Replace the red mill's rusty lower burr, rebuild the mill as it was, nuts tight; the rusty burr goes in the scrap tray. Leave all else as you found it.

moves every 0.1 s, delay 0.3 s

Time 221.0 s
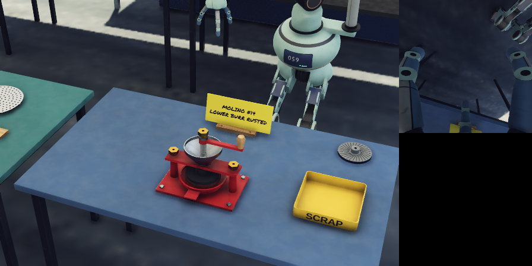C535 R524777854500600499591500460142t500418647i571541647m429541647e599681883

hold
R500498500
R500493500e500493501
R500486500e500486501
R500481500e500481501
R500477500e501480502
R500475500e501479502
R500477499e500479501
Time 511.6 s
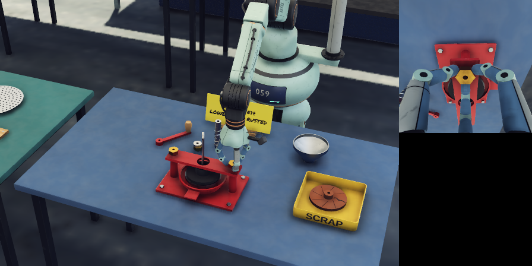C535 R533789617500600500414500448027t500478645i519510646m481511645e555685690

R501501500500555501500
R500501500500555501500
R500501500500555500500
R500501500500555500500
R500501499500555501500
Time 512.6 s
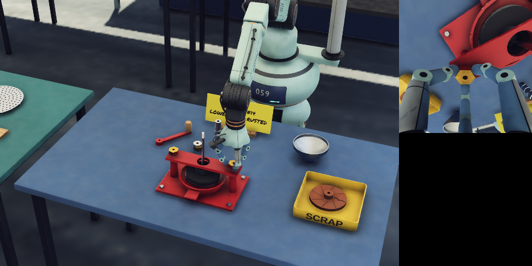C535 R533789617500600500494500600027t500478645i519510646m481510645e555685690

R499501499500500500500
hold
Rt500509497i491494496m510492495
R499501499500497500500t500503499i497498499m503497499
R499500499500494500500t500499500i501500500m499500500
R499500499500485500500t500497500i503501500m498501500
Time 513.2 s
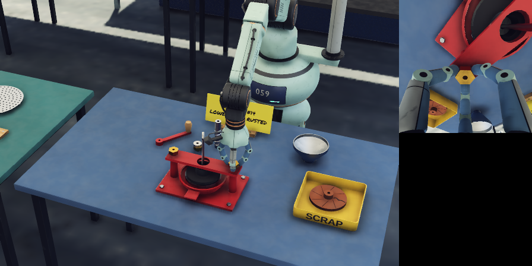C535 R533789617500600500513500599027t500478645i519510646m481510645e555685690

R500501499500475500500t500495500i505502500m496502500
R500501500500462500500
R500500500500451500500t500498500
R500499500500447500500t500498500i503502500m498502500
R500500500500446500500
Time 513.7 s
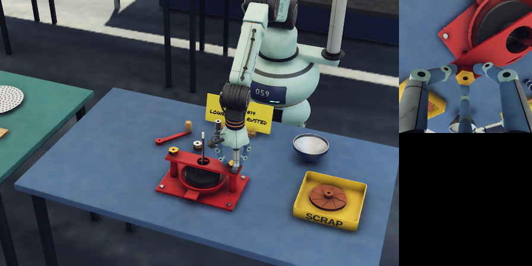C535 R533789617500600500484500599035t500474646i522512646m477512646e555685690

R500500500500447499500t500498501
R500500500500447499500t500498501m499501501
R500500500500446500500
R500500500500446500500
R500500500500446500500
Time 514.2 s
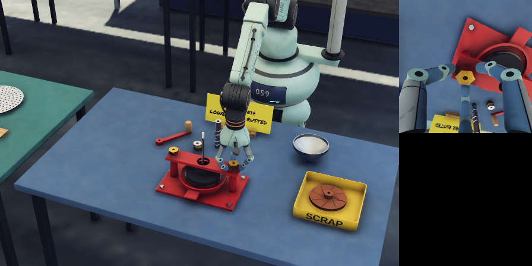C535 R533789617500600500409500540042t500471646i525514646m475514646e555685690

R500500500500447499500
R500500500501447499500
R500500500500446500500
R500500500500446500500
R500500500500447500500
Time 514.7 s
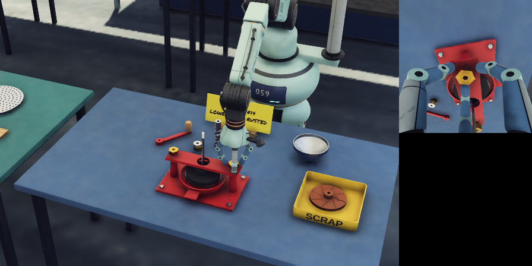C535 R533789617500600500417500444043t500470647i525514646m474514647e555685690

R500500500500446500500
R500500500500446500500
R500500500501447500500
R500500500501446500500
R500500500500446499500
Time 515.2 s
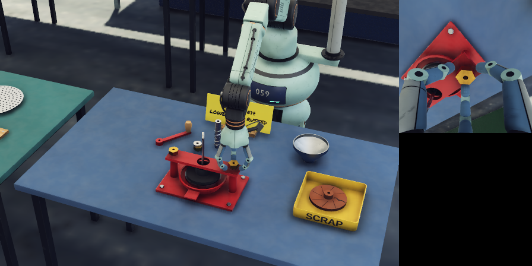C535 R533789617500600499504500400043t500470647i525514646m474514647e555684690

R500500500500447499500
R500500500500447500500
R500500500500447500500
R500500500500446500500
R500500500500446500500
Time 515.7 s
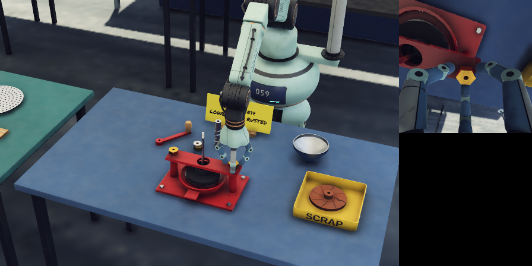C535 R533789617500600500587500450043t500470647i525514646m474514647e555685690

R500500500500446500500
R500500500500446500500
R500500500500446500500
R500500500500449500500
R500500500500468500500
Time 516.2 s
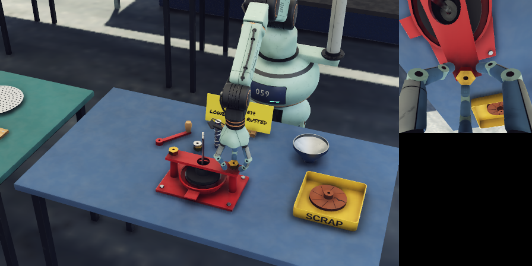C535 R533789617500600500588500547043t500470647i525514646m474514647e555685690

R500500500500489500500
hold
hold
R500500500500502500500t500506500i496498501m506497500
R500500500500506500500t500512500i491495501m511494500
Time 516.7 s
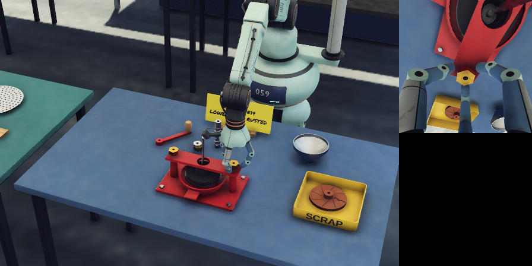C535 R533789617500600500547500588043t500470647i525514646m474514647e555685690

R500500500500515500500t500512500i490495500
R500500500500525500500t500503499i496498498m504498498
R500501500500537500500t500505497i492496496m509494495
R500501500500549500500t500510494i487493492m514490491
R500500500500554500500t500509496i488495495m511492494
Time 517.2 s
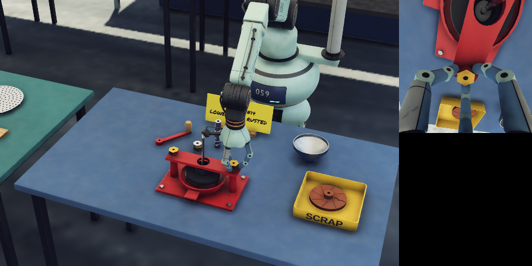C535 R533789617500600500561500580029t500478648i520511648m481512648e555685690

R500499500500553500500t500509496i487495494m512491493
R500499500500553500500t500510496i486494494m514490493
R500499499500554500500t500511495i485494493m515489492
R500499499500555501500m514489492
R500499500500555501500
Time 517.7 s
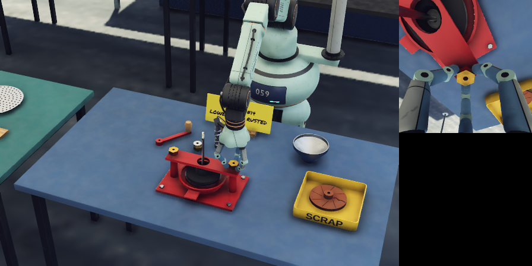C535 R533789617500600500600500501027t500479646i520510646m482511646e555685690

R500499500500554500500
R499499499500554500500
R499499499500555500500
R500499500500555501500
R499499500500554501500
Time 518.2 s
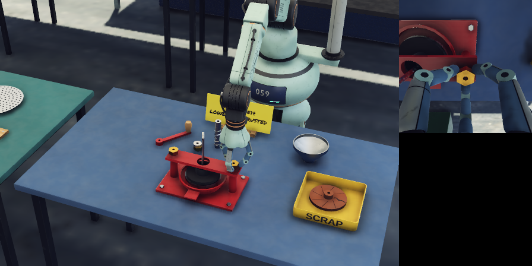C535 R533789617500600500553500415027t500479646i520510646m482511646e555685690

R499499500499553500500
R499499500499553500500i484496493m513489492
R499499500500553500500
R499499500500554501500
R499499500500554501500
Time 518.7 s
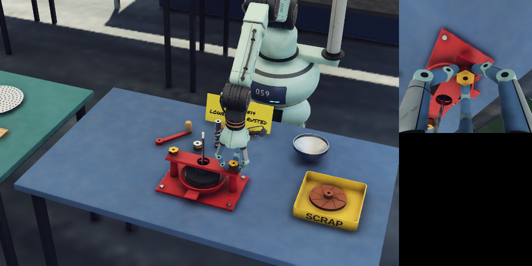C535 R533789617500600500456500410027t500479646i520510646m482511646e555685690

R499499500500555500500
R499499500500554500500
R500499501500554501500i486495494
R500499501500554501500
R500499501500555500500
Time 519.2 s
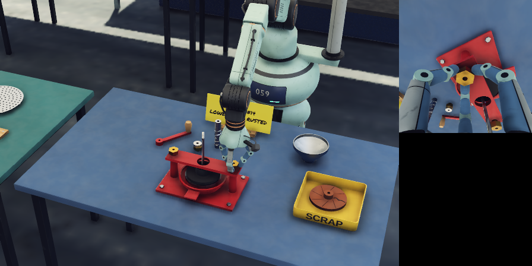C535 R533790617500600500401500490027t500478646i518510646m481510646e555685689

R500499501500554500500
R500499500500553501500
R500499500500554501500
R500499500500555501500
R500499500500550500500
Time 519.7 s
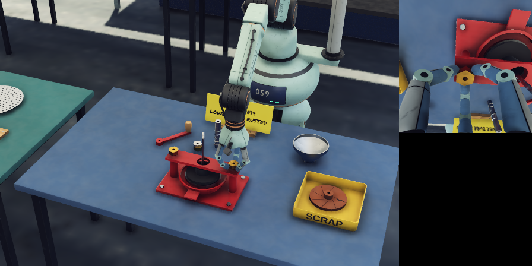C535 R533790617500600500438500579027t500479646i518510646m481510646e555685689

R500499500500531500500
R500499500500511500500
hold
hold
hold
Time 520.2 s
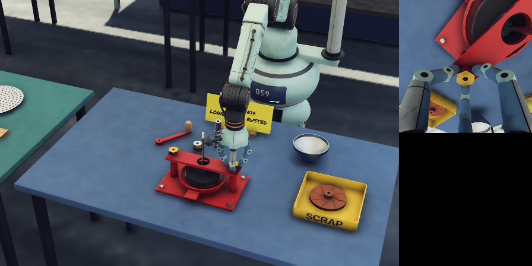C535 R533790617500600500512500599027t500479646i518511646m480510646e555685689

hold
R501498500
hold
Rt500509496i490495495m513490493
Rt500508496i492496496m511491494
hold
Rt500507497i493497497m509493495
R500498500500498500500t500502499i497499499m503498499
R500498500500495500500t500499500i501500500m499501500
R500498500500486500500t500497500i503501500m497501500
R501499500500475500500t500495500i504502500m496502500
R500500500500462500500t500493500i506503500m495504499
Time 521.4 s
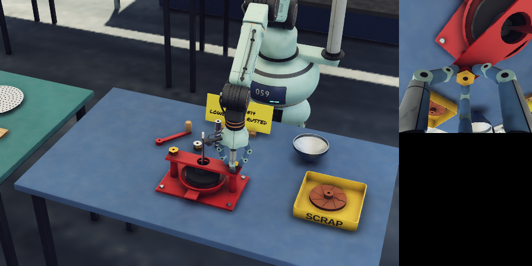C535 R533789617500600500511500599028t500478646i519511646m480510646e555685689

R500501500500452500500t500495501m496503500
R500500501500447500500
R500500501500445499500
R500500500500445499500
R500500499500447500500
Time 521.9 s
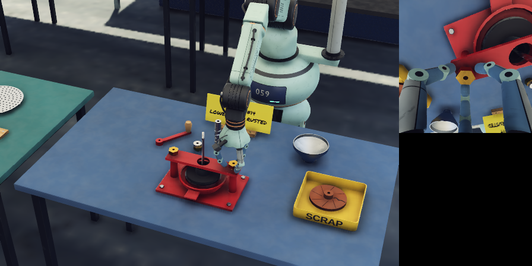C535 R533789617500600500458500591041t500471646i525514646m475514646e555685689

R500500500500446500500
R500500500500445500500
R499500500500446499500
R500500500500446499500
R500500500500447500500
